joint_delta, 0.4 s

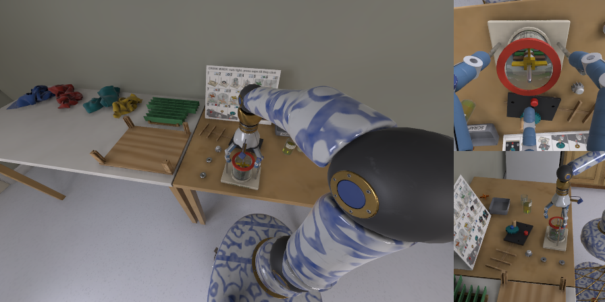R joints -47 1 -26 113 1 66 -31, 386 133 149, 0 0 -100, 61 79 0, 105, tips 0 -60 147, 53 31 147, -53 30 147. Torso joints 405. Base. Camera 16 160 624, 63 7 -77, 11 -99 0

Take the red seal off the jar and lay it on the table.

R506518501534509449491499t500500500i499500500m500500500
